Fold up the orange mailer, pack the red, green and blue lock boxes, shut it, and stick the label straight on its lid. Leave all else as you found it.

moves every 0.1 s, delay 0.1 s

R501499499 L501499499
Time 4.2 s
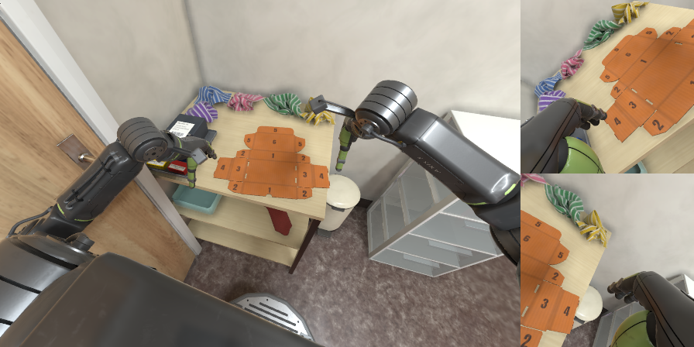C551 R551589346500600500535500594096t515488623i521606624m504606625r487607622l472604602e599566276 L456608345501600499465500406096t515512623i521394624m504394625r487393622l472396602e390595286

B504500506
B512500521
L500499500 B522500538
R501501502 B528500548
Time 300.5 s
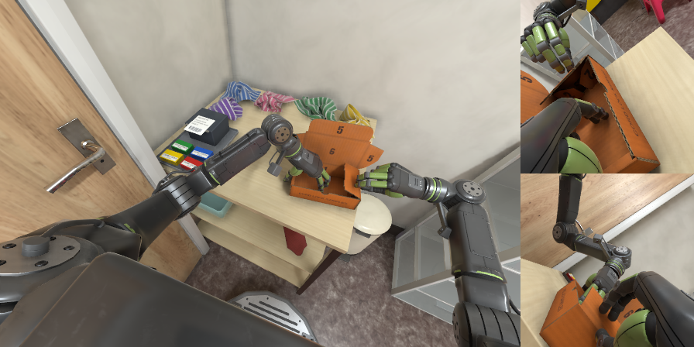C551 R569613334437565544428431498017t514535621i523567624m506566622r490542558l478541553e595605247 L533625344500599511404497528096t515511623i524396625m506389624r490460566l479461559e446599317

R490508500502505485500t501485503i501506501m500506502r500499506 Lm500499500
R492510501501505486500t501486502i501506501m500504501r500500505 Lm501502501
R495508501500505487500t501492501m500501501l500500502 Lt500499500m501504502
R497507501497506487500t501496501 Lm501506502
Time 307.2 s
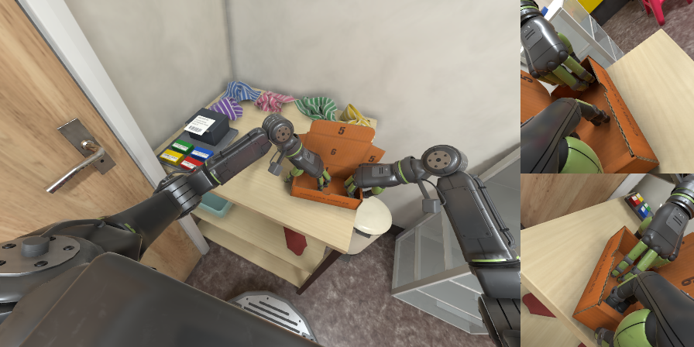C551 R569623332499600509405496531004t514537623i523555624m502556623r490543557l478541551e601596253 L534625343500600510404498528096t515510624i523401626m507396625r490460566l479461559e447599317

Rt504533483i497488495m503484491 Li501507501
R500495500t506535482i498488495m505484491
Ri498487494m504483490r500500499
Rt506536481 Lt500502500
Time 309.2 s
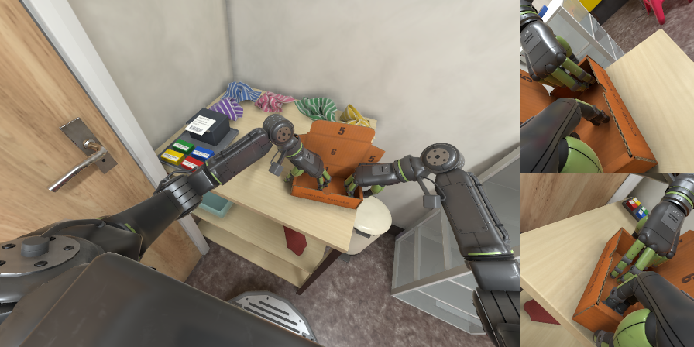C551 R569624334496600507405494530006t514534625i523554624m506555624r490544554l478542550e600596256 L534625344500599510404497527096t515510624i522401626m506395625r490460566l479461559e448599318

Ri499500500 Li502509502
Lm501502501
Lt500501500
R501517499t502514495i500498499m500498499 L498509500i503509501
R501509499t502515495m500497499 L499505500i503508501
R500504500 L500501500500500505500t500496501i502504501m500505500
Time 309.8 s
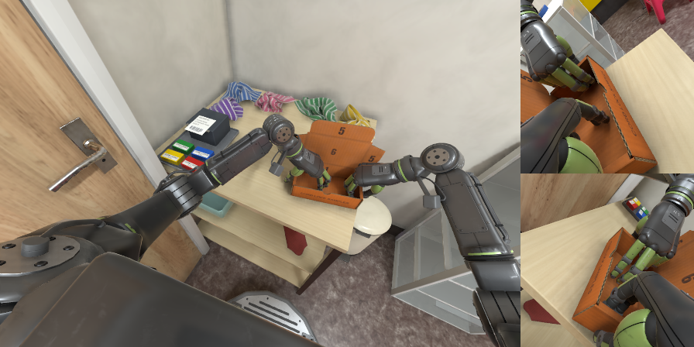C551 R569624334496600507405495530006t515534624i523554624m506555624r490544554l478542550e600596256 L534625344499599510404497527096t515511623i523402626m506396625r490460566l479461559e448599318

R497504500496502501500 L499501499500498504500i501500500
R493504498497503501500 L496502498500497503500i500501499m499504500
R489504496498504501500 L491502499501500502500m500504500
R485504495498504501500t502516495 L487502501501503502500t500494502i499498500m500501500
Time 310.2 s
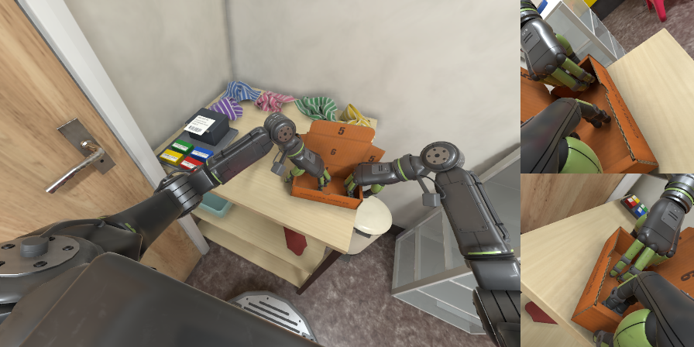C551 R568624333496600505406495534006t515534624i523554624m506555624r490544555l478542550e599596254 L533624343497600509403495525092t515508624i524403626m506401625r490460566l479461559e446599317

R483505494498505500500 L484502503501505502500t500488502i499501501m500504500r500499498l500500498
R482505494499506500500 L483502503500505502500t501483503i499505502m500506501r500500497
R482505494499506501500 L484502503500505501500t501485502m500506500l501500497
R482505494499505501500 L484502503501505501500t501489501i499507501m500506500r500500497
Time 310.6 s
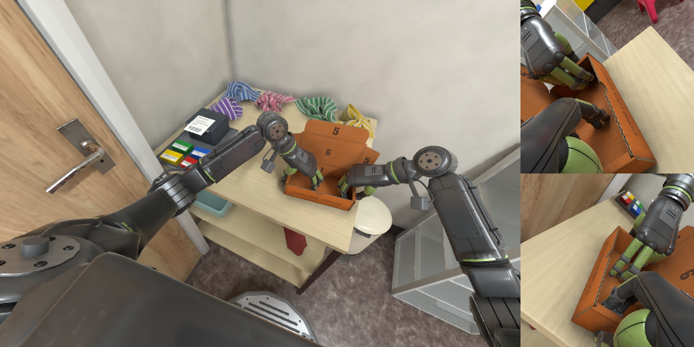C551 R562624332496600505409495541006t514533624i523554624m506555624r490544555l478542550e598599252 L527624344497599510405494532080t515498626i524401626m506404626r490460564l479461558e442598317

R482504494498505500500 L485502503501505501500r500500497l501500498
R484504495498505500500 L486502504500505501500t501493500i500507501m500503500r500500497l500500498
R485505495499504501500m500497498 L486502504500504502500i500507500m500502500r500500497l500500498
R488505496499504501500 L488502503501504502500t500495499i500508500m500502500l500500498
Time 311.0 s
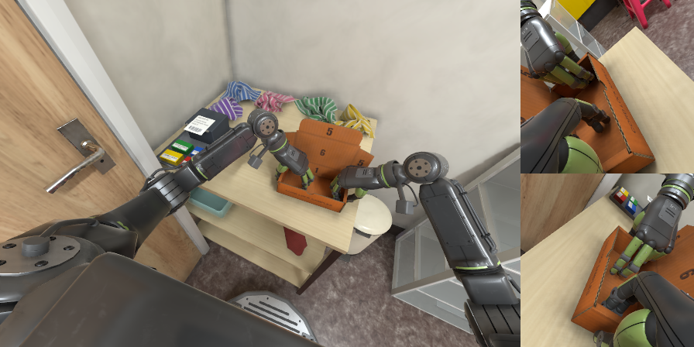C551 R556624330496600505412495547006t514534624i523554624m506555624r490544555l478542550e597601250 L521625346499599510408495539069t515491626i523403626m506410625r491460560l479461555e439597318

R491505496499503500500 L491502502t500495499i500508500m500502500r499499497l500499498
R494505497 L493503501t501495499i500509501m500503500l500499498
L495506500t501493499i500510500m500505499
L497508500500501502500t501493499i500511500m500506499r500499499l500499499
